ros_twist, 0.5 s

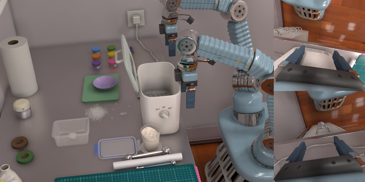R 424 -203 839, 0 0 -100, 0 100 0, 94. L 425 203 853, 0 0 -100, 0 100 0, 94. Camera 668 1432 1719, -4 -83 -55, -99 9 -6

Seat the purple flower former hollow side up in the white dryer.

right_twist: {linear: {x: 0.000, y: -0.001, z: 0.084}, angular: {x: 0.00, y: 0.00, z: 0.00}}
right_gripper: {position: 0.094}
left_twist: {linear: {x: 0.000, y: 0.001, z: 0.084}, angular: {x: 0.00, y: 0.00, z: 0.00}}
left_gripper: {position: 0.094}
